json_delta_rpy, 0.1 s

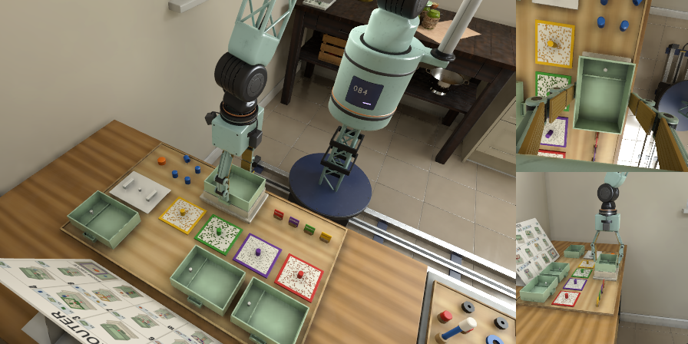R 791 -209 95, 0 0 -100, -100 0 0, 118. Base. Camera 1316 78 784, -63 -26 -73, -47 88 9

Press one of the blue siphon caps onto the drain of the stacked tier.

{"arm": {"position": {"x": 0.1, "y": -0.5, "z": 9.0}}}
